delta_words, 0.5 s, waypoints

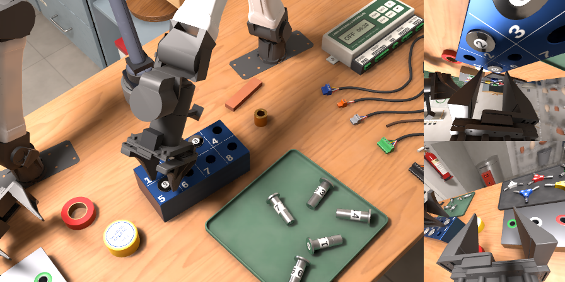R -365 780 426, 80 20 -56, -59 18 -78, 75. L -144 827 555, -32 80 -51, 84 0 -54, 45. Camera 907, -6 79 61, 100 7 0

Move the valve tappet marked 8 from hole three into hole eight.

R right 0 L right 12 up 26 away 22 tipnear 1 tipleft 1
